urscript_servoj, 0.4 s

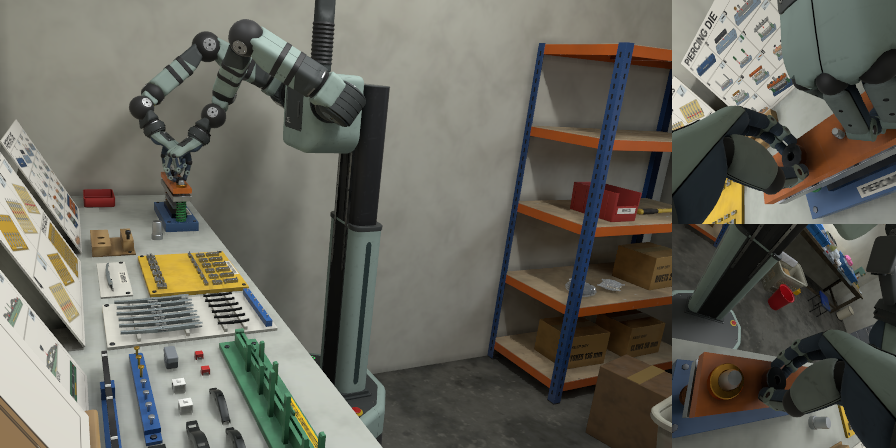R joints 120 5 8 81 -35 -64 -110, 464 -110 138, 1 1 -100, -77 64 0, 21, tips 13 22 105, 20 56 105, 5 55 106, -9 36 47. L joints 124 -11 53 108 63 9 39, 464 -7 139, 0 0 -100, -97 -24 0, 21, tips 12 -22 104, 20 -56 105, 5 -56 105, -8 -36 47. Torso joints 801. Base. Camera 734 1626 470, -41 -87 -26, -91 41 8
servoj([2.0942, 0.0818, 0.1347, 1.4078, -0.6092, -1.1091, -1.9247]) # right
rq_move(189) # right
set_thumb([0.013, 0.022, 0.105]) # right
set_index([0.020, 0.056, 0.105]) # right
set_middle([0.005, 0.055, 0.106]) # right
set_ring([-0.009, 0.036, 0.047]) # right
servoj([2.1659, -0.1949, 0.9274, 1.8831, 1.1008, 0.1601, 0.6782]) # left
rq_move(188) # left
set_thumb([0.012, -0.022, 0.104]) # left
set_index([0.020, -0.056, 0.105]) # left
set_middle([0.005, -0.056, 0.105]) # left
set_ring([-0.008, -0.036, 0.047]) # left
set_torso([0.801])
set_base([0.000, 0.000, 0.0000])

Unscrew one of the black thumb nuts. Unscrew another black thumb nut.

servoj([2.0808, 0.0564, 0.1260, 1.3759, -0.6318, -1.1610, -1.9738]) # right
rq_move(236) # right
set_thumb([0.011, 0.034, 0.101]) # right
set_index([0.019, 0.049, 0.104]) # right
set_middle([0.005, 0.049, 0.104]) # right
set_ring([-0.009, 0.035, 0.048]) # right
servoj([2.1545, -0.2347, 0.9440, 1.8348, 1.1675, 0.0924, 0.7738]) # left
rq_move(235) # left
set_thumb([0.014, -0.035, 0.101]) # left
set_index([0.019, -0.050, 0.103]) # left
set_middle([0.005, -0.049, 0.103]) # left
set_base([0.000, 0.000, -0.0001])
